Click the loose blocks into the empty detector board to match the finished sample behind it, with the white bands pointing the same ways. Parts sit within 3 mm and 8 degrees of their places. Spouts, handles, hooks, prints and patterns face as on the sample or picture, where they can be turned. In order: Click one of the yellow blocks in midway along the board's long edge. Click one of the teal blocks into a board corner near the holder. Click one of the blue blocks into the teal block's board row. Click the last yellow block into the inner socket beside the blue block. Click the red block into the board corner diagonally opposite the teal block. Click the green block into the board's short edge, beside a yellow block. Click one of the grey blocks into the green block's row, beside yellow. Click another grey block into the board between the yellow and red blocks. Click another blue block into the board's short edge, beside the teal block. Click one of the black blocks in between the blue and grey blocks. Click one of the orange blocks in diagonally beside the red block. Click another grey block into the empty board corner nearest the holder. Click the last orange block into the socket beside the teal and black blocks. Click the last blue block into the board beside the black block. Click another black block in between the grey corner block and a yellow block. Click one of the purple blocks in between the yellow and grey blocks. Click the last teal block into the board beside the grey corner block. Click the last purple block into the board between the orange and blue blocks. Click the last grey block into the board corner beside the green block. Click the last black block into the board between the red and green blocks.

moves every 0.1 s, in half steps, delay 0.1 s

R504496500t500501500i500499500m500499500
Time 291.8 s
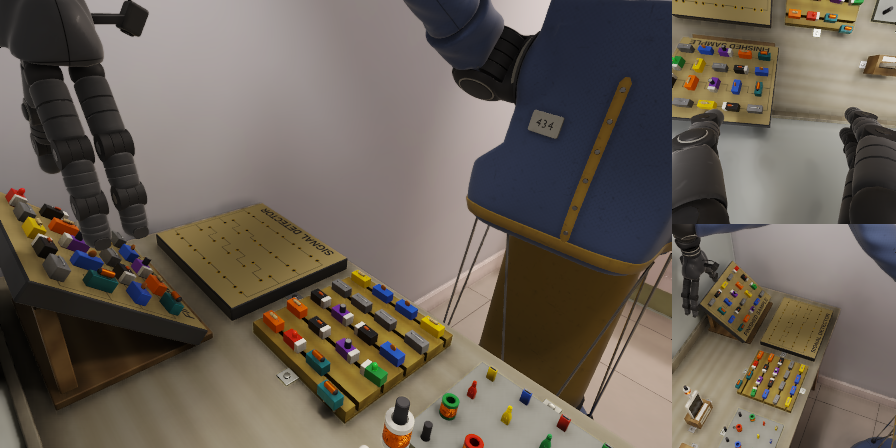C528 R442545346500600500569500428152t500408677i515590678m485590678e490453448

R508498503500496500500t500509500i500491500m500491500
R515498503500490500500t500512500i500488500m500488500
R536500509500474500500t500511499i500489499m500489499
R564502515500450500500t500508499i500490499m500490499
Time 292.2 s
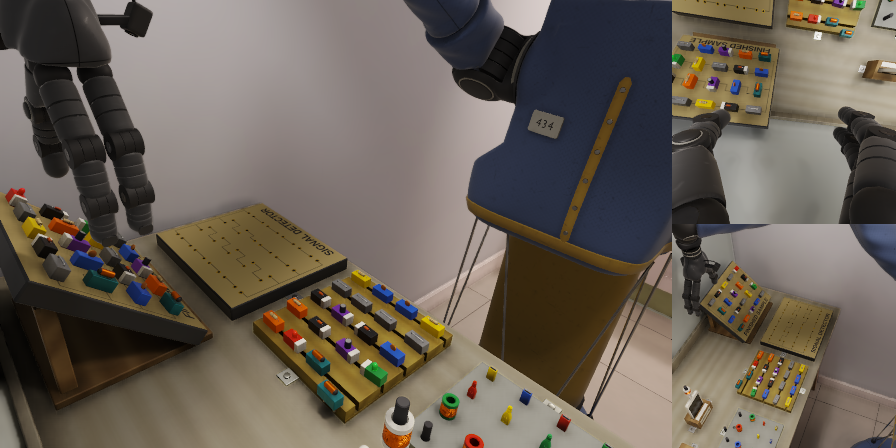C528 R444545347500600500573500432138t500419677i515579679m485579679e490452449

R589504520500430500500t500506500i500489500m500489500
R605504525500416500500t500506500i500488500m500488500e508462546
R612508526500410500500t500506500i500488500m500488500e513460543
R614508525500408500500t500507500i500488500m500488500e515464537
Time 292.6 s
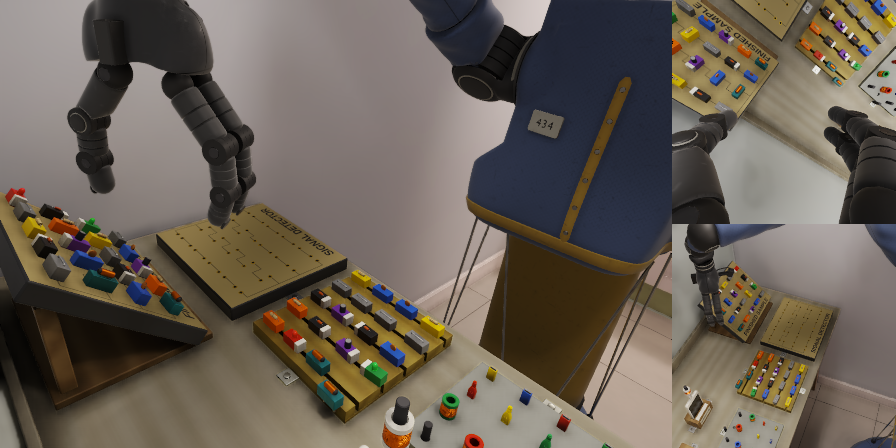C528 R464547352499600500598501481116t500427677i515565678m485565678e491445459

R612508526499410498500t500508500i500488500m500488500e507476532
R615508527501408497500t500509500i500488500m500488500e498490530
R613508527501408497500t500509500i500488500m500488500
R612508526501408497500t500509500i500488500m500488500
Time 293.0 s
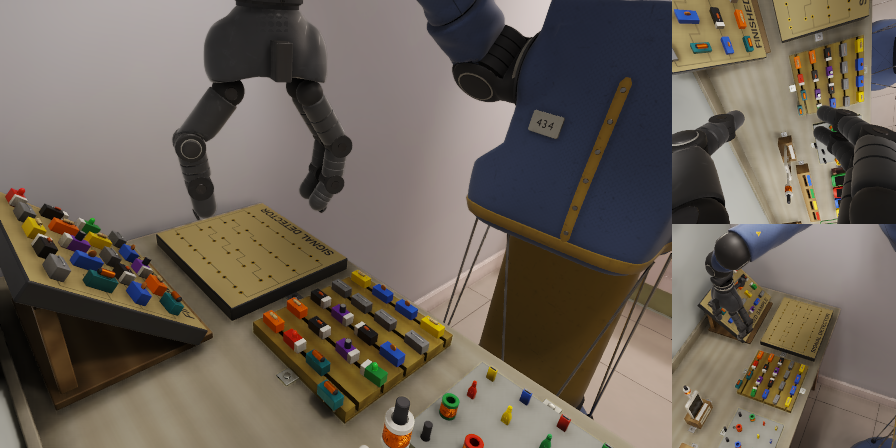C528 R488549358499600500588501548091t500437677i515551678m485551678e494438467

R615508527501408497500t500510500i500488500m500488500
R615508527502408499500t500510500i500488500m500488500e525470510
R607506524500414500500t500511500i500488500m500488500e528470506
R594506521501426497500t500512500i500488500m500488500e522478504
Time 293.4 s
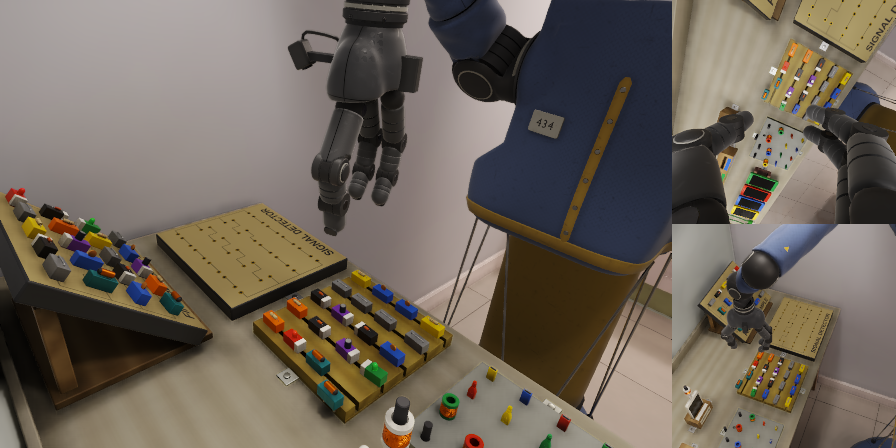C528 R512552364499600500536500593065t500449677i515536678m485536678e499432471

R566504515501446497500t500512500i500488500m500488500
R539502507501468497500t500512500i500495500m500495500
R517498503501488497500t500512500i500495500m500495500
R507498501t500512500i500496500m500496500
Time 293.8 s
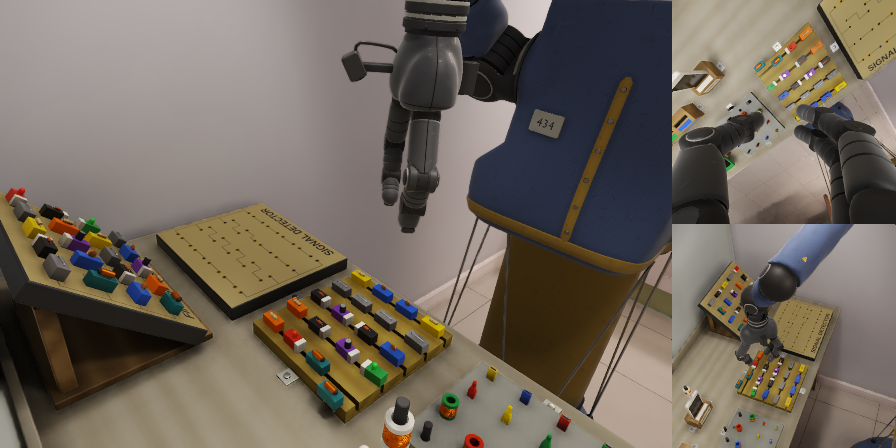C528 R524553367499600500502500600038t500464677i515525678m485525678e503427471

R504498498500500500500t500502500i500499500m500499500
R504498498t500511496i500489497m500489497
Rt500505500i500499500m500499500
Rt500509497i500494498m500494498
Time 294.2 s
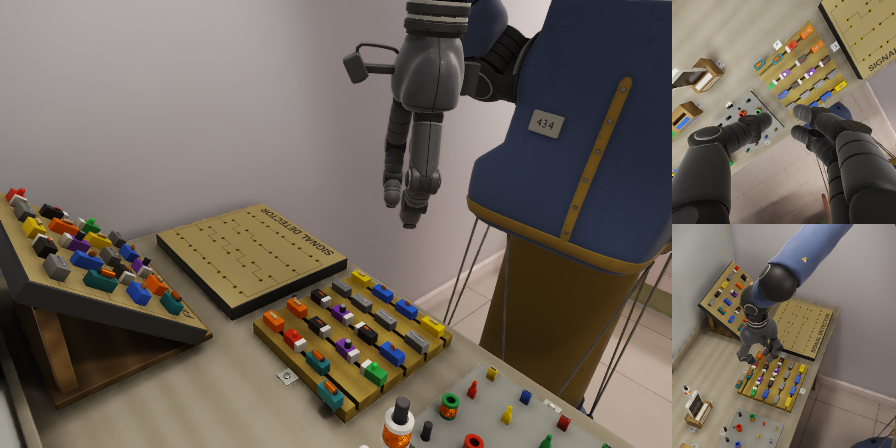C528 R524553367500600500501500600020t500476675i515518677m485518677e503427471

Rt500518493i500488495m500488495
R504496500t500501500i500500501m500500501
Rt500494504i500507503m500507503
R504496500t500490505
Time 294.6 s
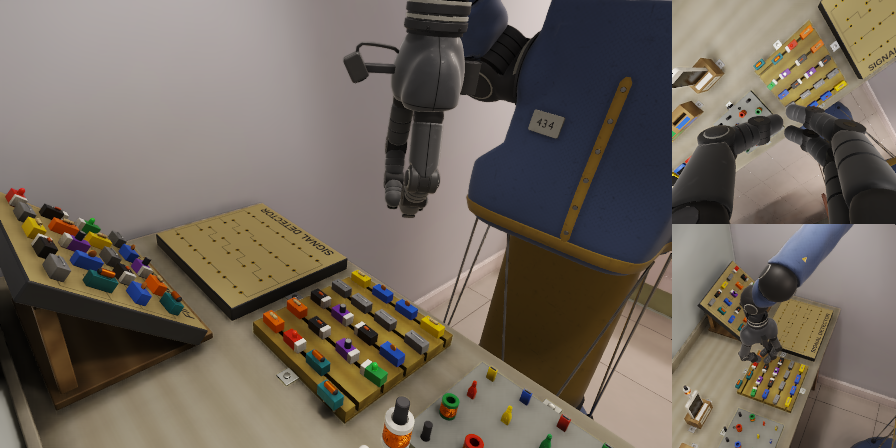C528 R524553367500600500501500600007t500485673i515514676m485514676e503427471

hold
hold
B500501499
B500505494
B499512484
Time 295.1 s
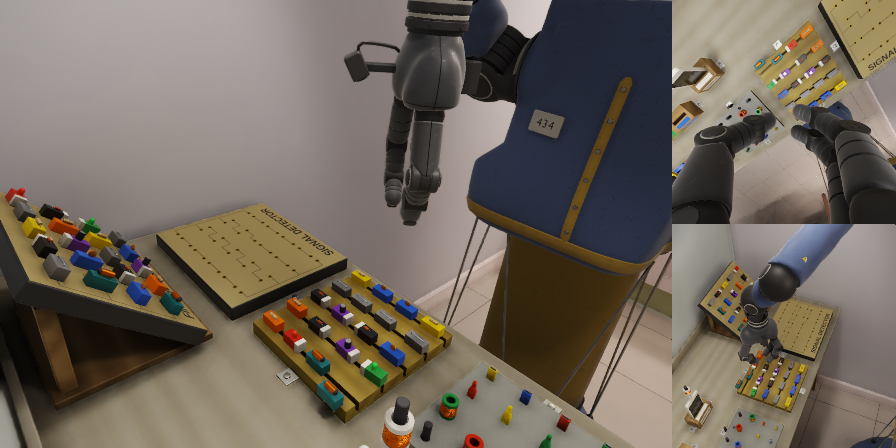C528 R524553367500600500502500600020t500478676i515521678m485521678e503427471

B498520473
B498528462
R506496499 B498535453
B498542444
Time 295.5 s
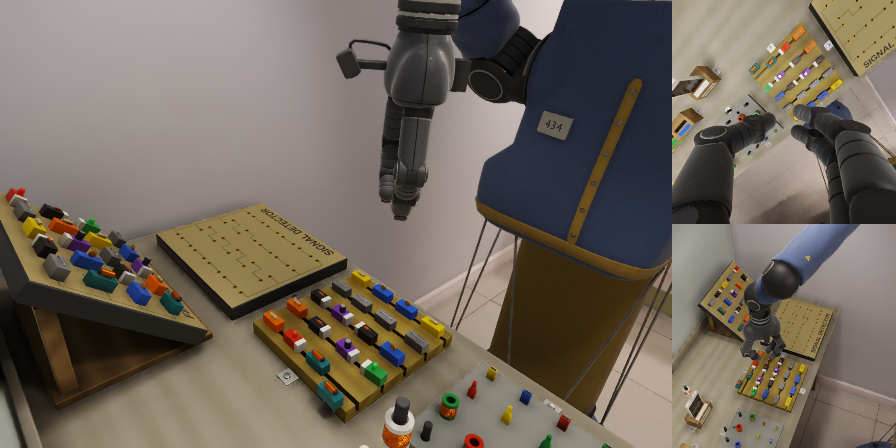C528 R522552371500600500509500600020t500478677i515521678m485521678e509427476

B498547436
B498552430
B498555425
B498558422
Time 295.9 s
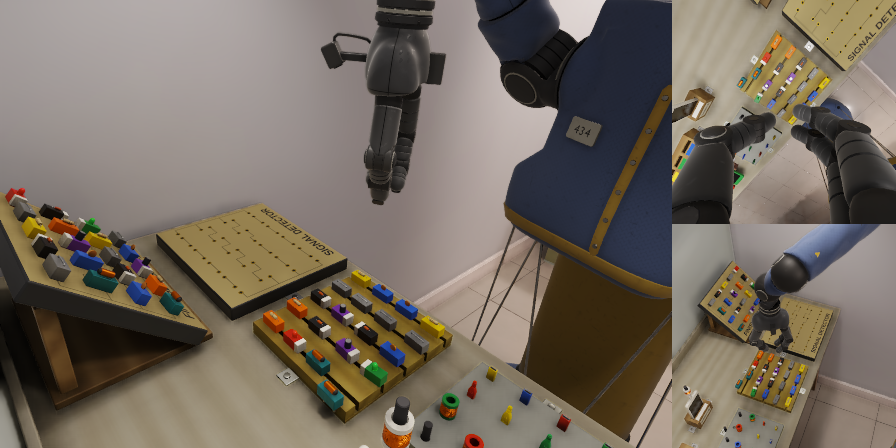C528 R517552380500600500528500596020t500478677i515521678m485521678e525427486

B497558422
B497559421
B498558422
B498555426
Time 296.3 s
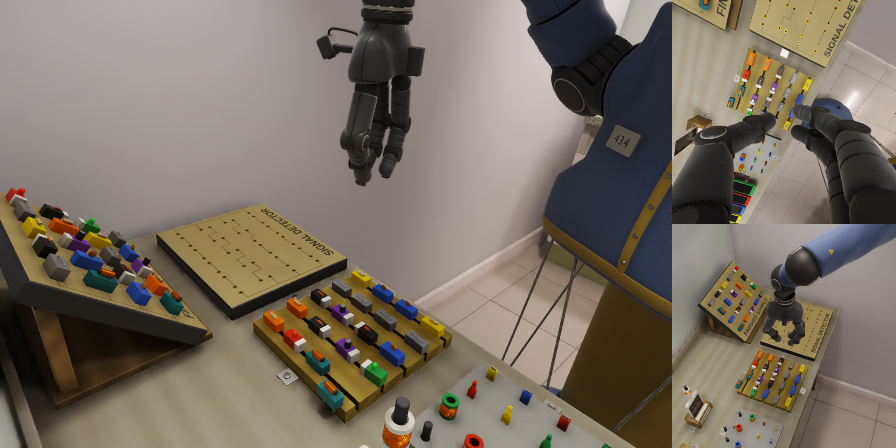C528 R515552394500600500549500587020t500478677i515521678m485521678e547427495

R500498500500500500500 B498552430
R502498499 B498547437
B498541445
B498534454
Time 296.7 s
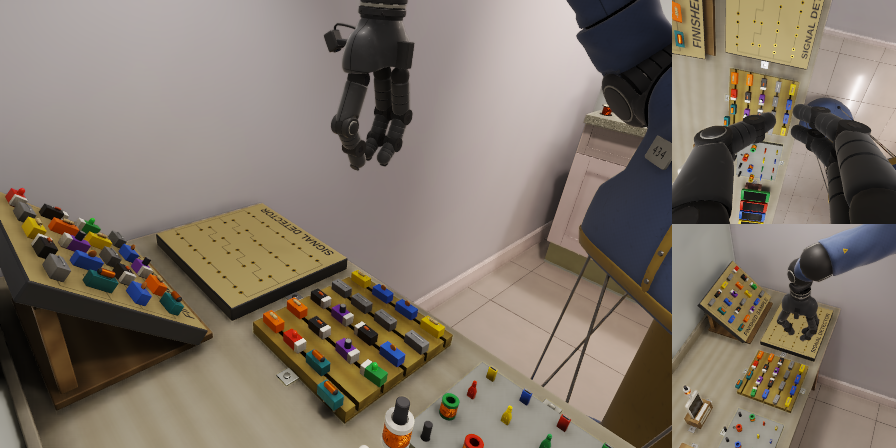C528 R515552406500600500567500574020t500478677i515521678m485521678e567428499

B498528463
B499520473
B499512484
hold
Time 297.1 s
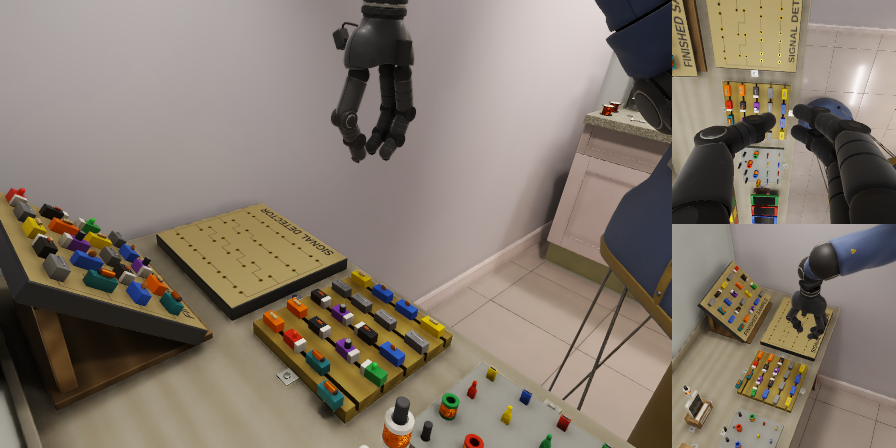C528 R516552413500600500575500566020t500478677i515521678m485521678e579428499

hold
hold
hold
hold
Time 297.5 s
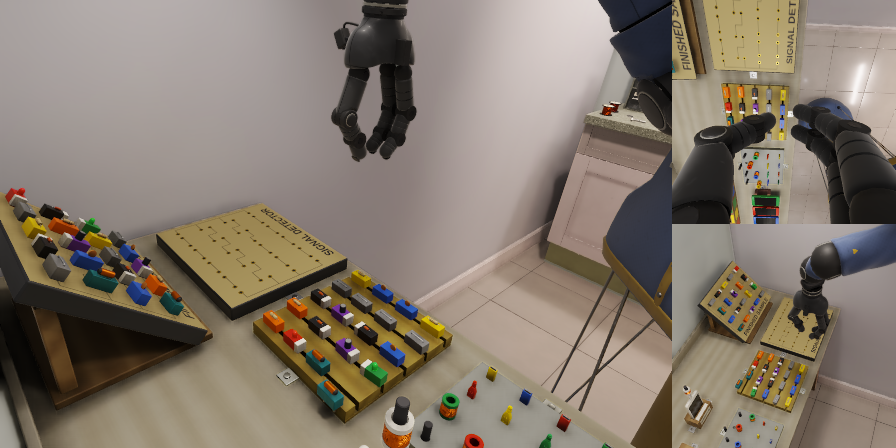C528 R516553414500600500576500565020t500478677i515521678m485521678e580427499

R503504496
R503514496
R504536495
R505556493500498500500
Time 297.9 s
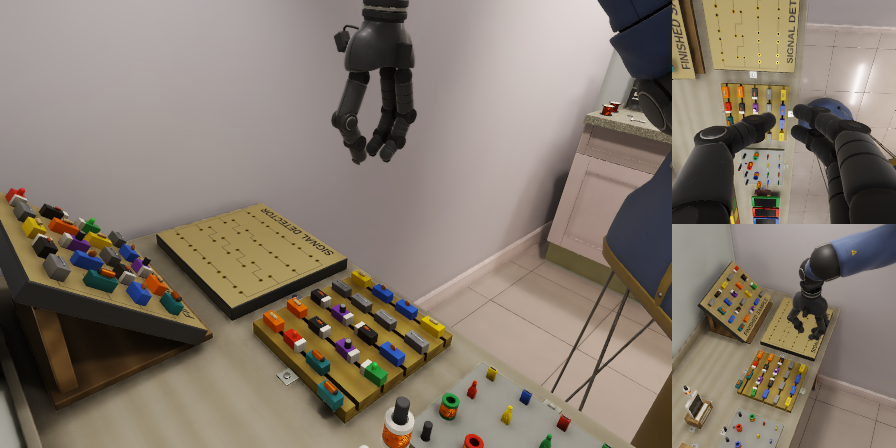C528 R516554413500600500576500566020t500478677i515521678m485521678e579428499

R504576491e458536497
R503588489501498502500e454540494
R508594489e452546493
R506592490499498503500e452550493
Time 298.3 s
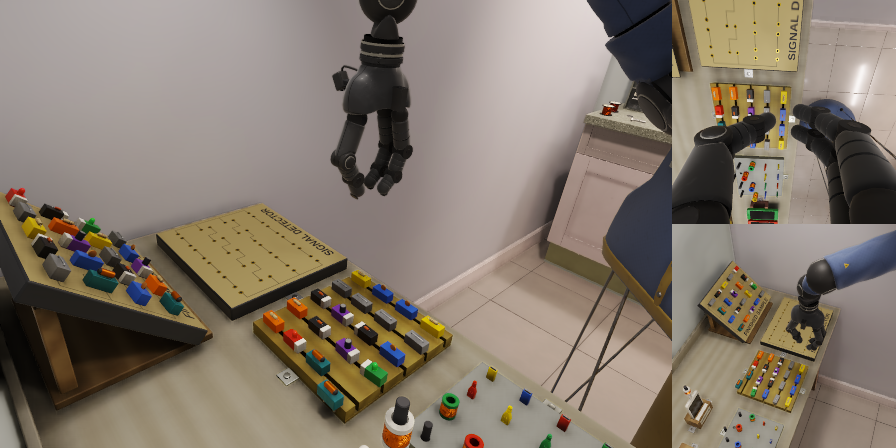C528 R517570412500600500575500567020t500478677i515521678m485521678e571435497

R504588491e452550493
R505590493e450552490
R504580495e457548491
R504568498e465544493
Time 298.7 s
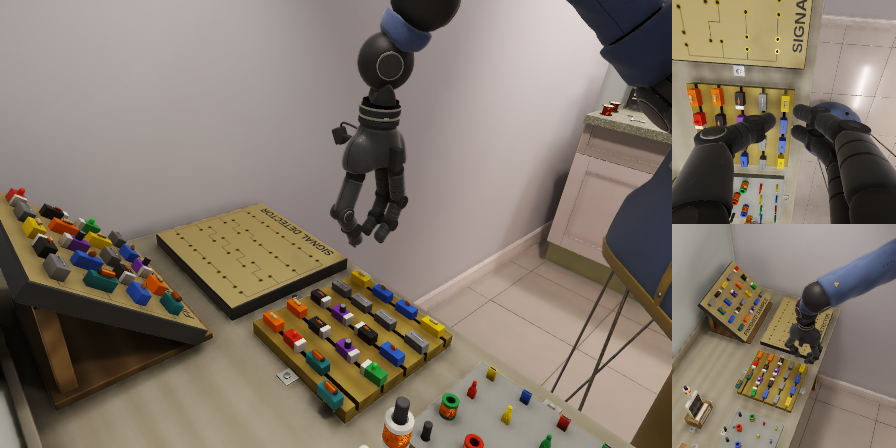C528 R518590410499600500574501567021t500478677i515521678m485521678e561445495

R502542499
R502520499
R502506499500498500500
hold
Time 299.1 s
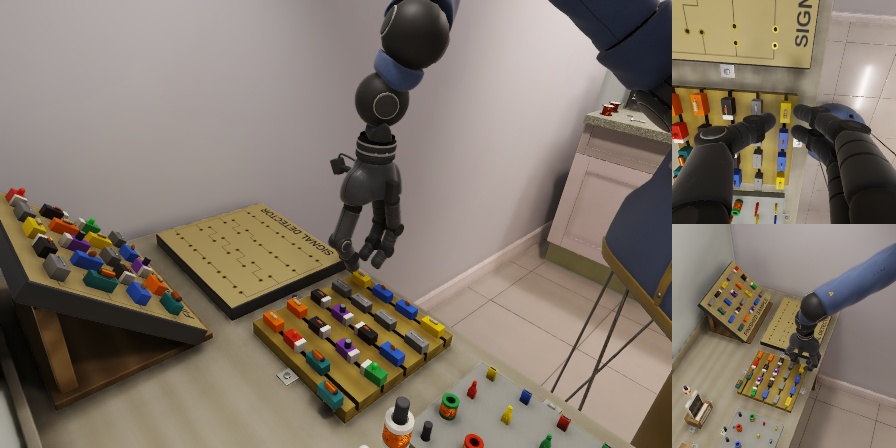C528 R518601410499600500574501567021t500478677i515521678m485521678e556451494

R501498497
hold
hold
R502504499500502500500
R504512500
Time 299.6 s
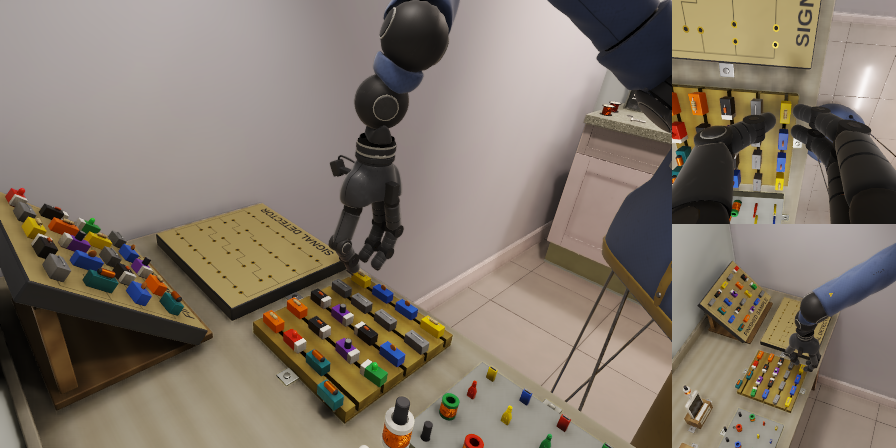C528 R518601410499600500574501568021t500478677i515521678m485521678e556452493

R503522501500502500500
R502526499
R502522499
R504514498
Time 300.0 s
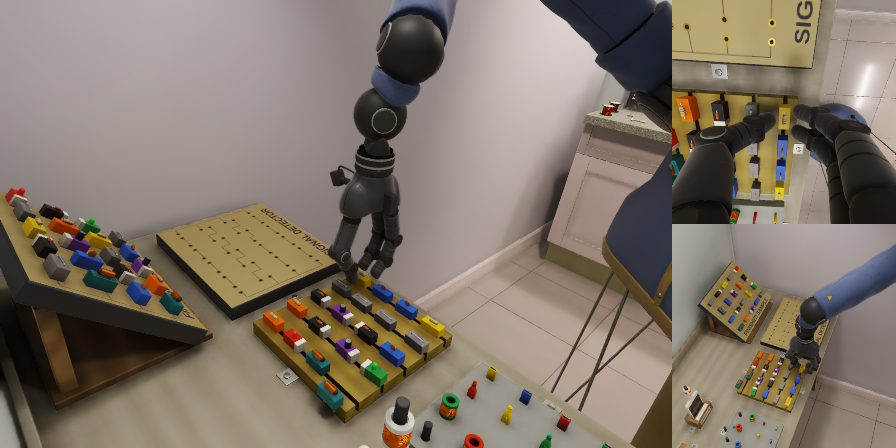C528 R518607410500600500574501567021t500478677i515521678m485521678e553455494

hold
R501500497
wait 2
Rt500504500i500495500m500495500
Rt500505500
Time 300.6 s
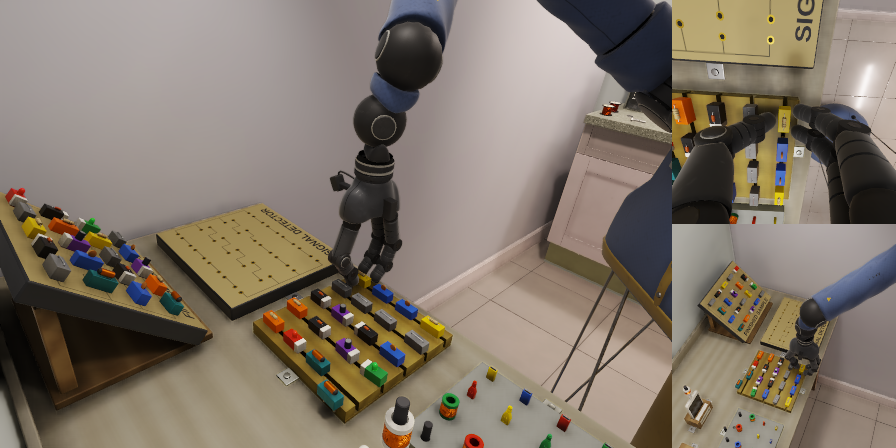C528 R518608410500600500574501567021t500478677i515521678m485521678e552456493

Rt500505500i500494500m500494500
Rt500499500i500494500m500494500
Rt500514494i500488495m500488495
Rt500530484i500478489m500478489
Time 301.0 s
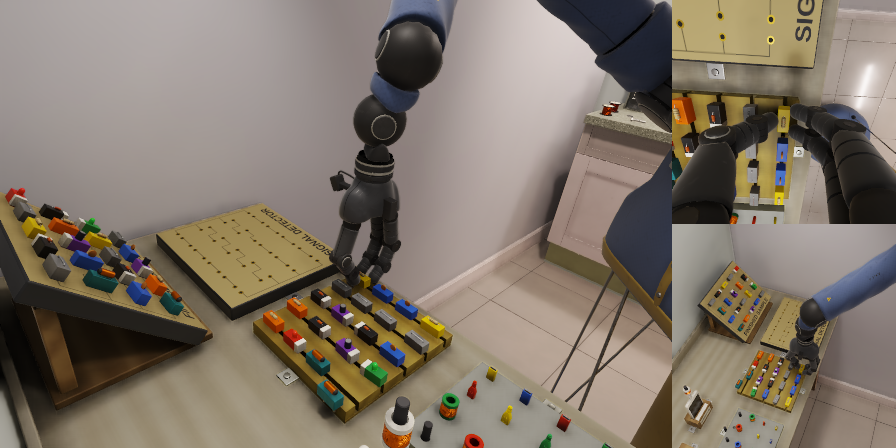C528 R518608410499600500574501567013t500480677i515516679m485516679e552456493

R501496497t500541475i500470483m500470483
R501486497t500539476
R501472497t500538477i500470484m500469484
R501458497i500469484e517476503
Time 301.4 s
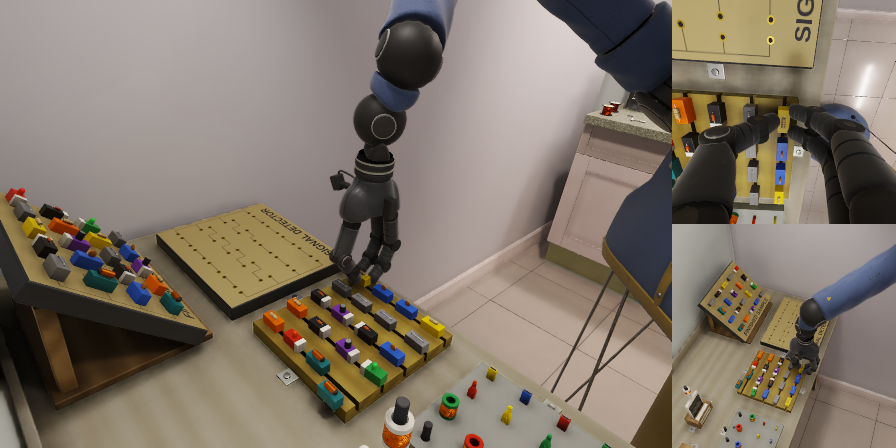C528 R518607410500600500574501567009t500483675i515515678m485515678e553456493

R499450498
R485452501
R463460503
R432476508
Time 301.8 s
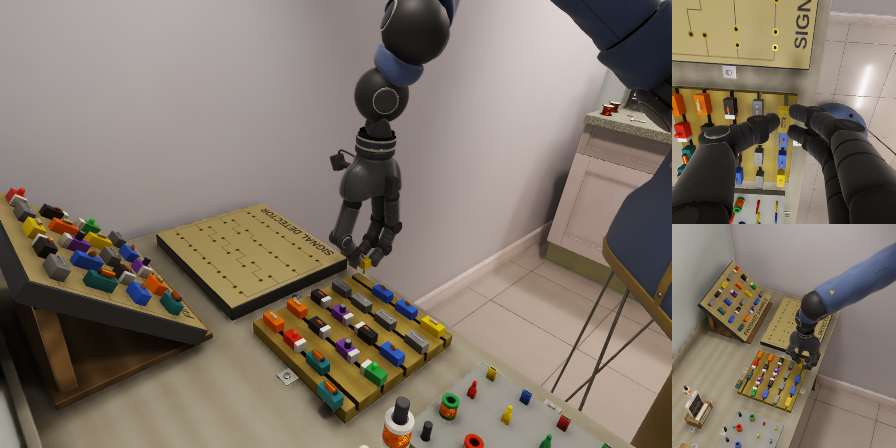C528 R517598410499600500574501567009t500483675i515515678m485515678e557450494

R404490511e477530494
R390496514502500499500e465548493
R387498515e465544480
R386498514e461550482
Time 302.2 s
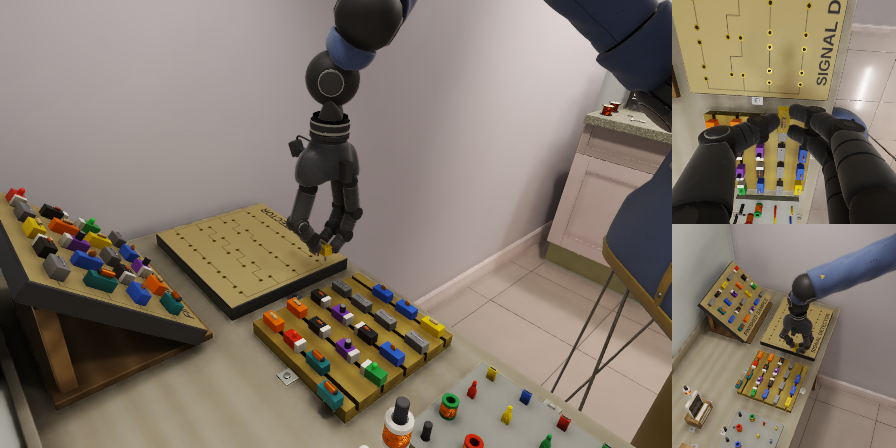C528 R497595413500600500574500567009t500483675i515515678m485515678e553455493

R387496513e460554478
R385498516e463548463
R386498514503500501500e459558456
R391502511e458562454
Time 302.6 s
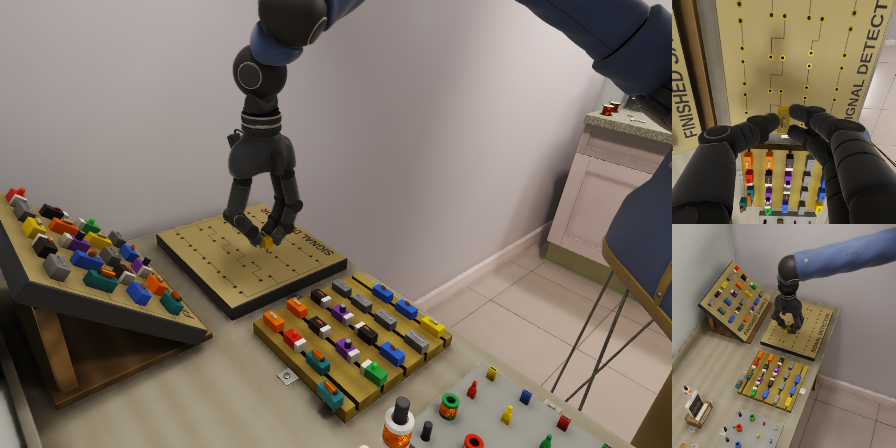C528 R472595416501600500574499567009t500483675i515515678m485515678e546464488

R403510512e461564455
R430520509e467564470
R459528503e475554481
R483526502
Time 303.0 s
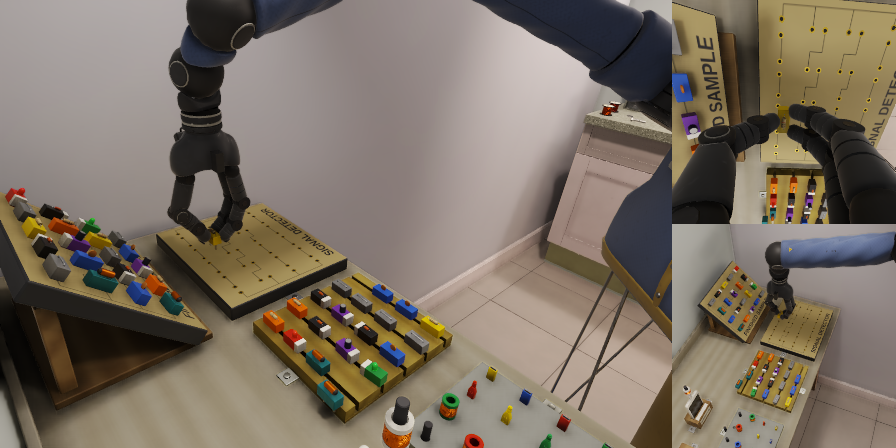C528 R451598419502600501574498567009t500483675i515515678m485515678e538477479

R497518499
R503508496
R503502496
hold
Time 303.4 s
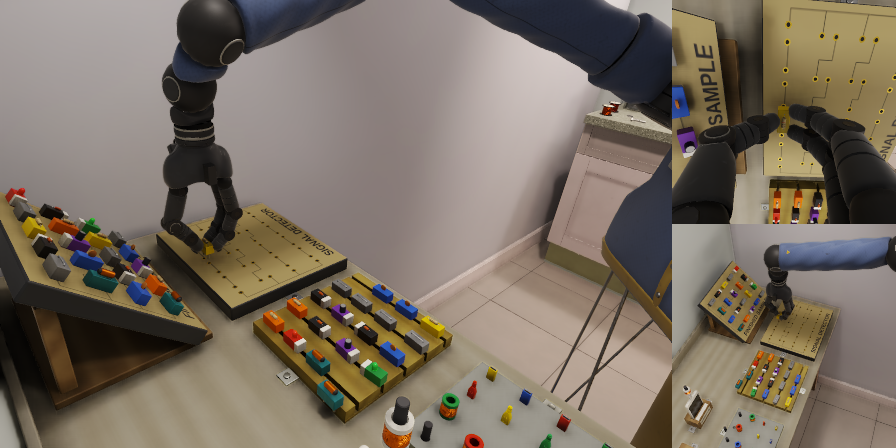C528 R449602419501600501574499567009t500483675i515515678m485515678e536481479

hold
R500500500
R500504500502500499500
R502510499
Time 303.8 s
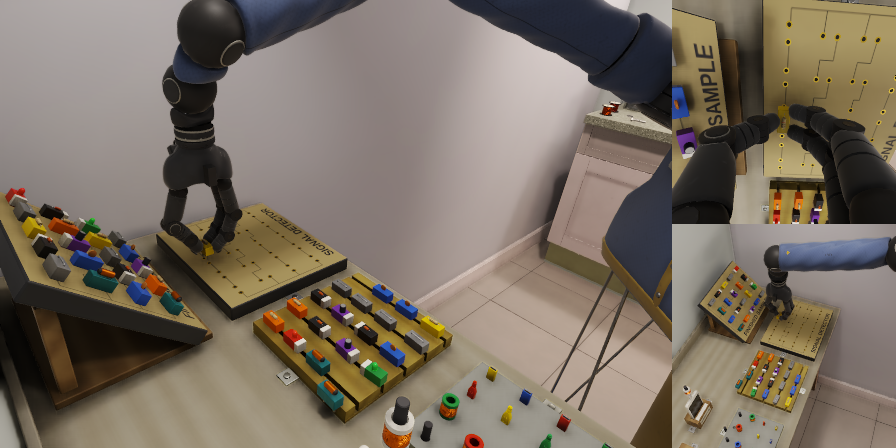C528 R449603419501600501574499567009t500483675i515515678m485515678e536481479

R501514497
R502508499
hold
R502498499500500500500
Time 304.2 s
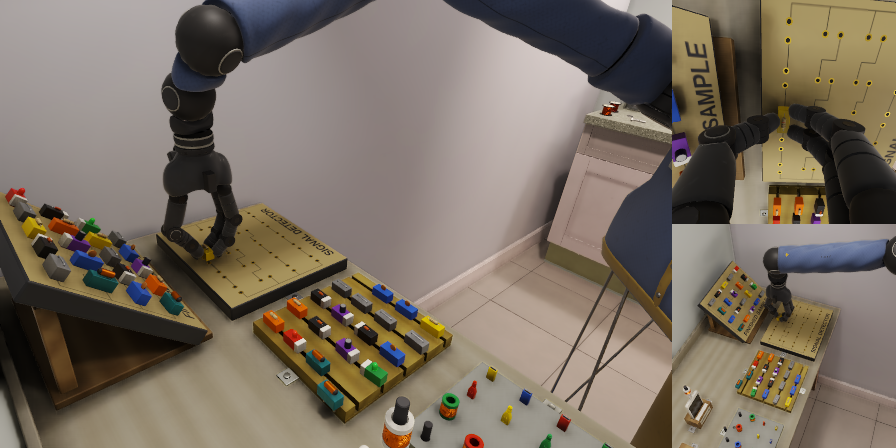C528 R449605419502600502574498567009t500483675i515515678m485515678e535483478

hold
hold
R502506499
R502518499
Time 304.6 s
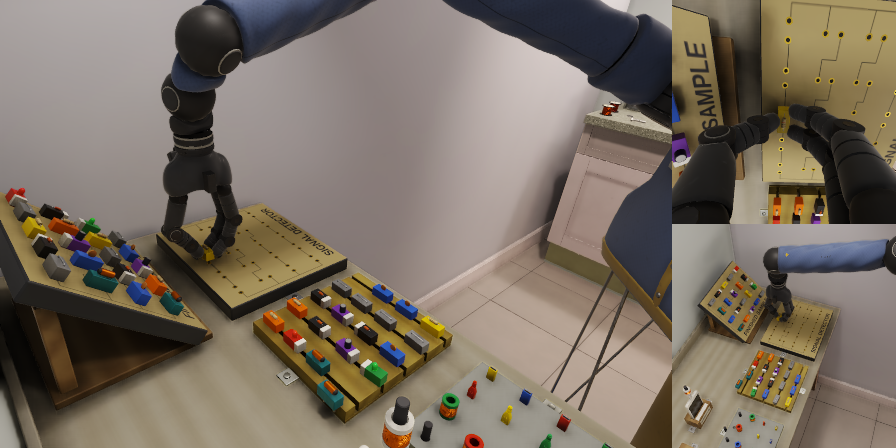C528 R449606419502600501574498567009t500483675i515515678m485515678e535483478

R502524499
R503522501
R503526501t500537478i500469483m500469483
R503530501
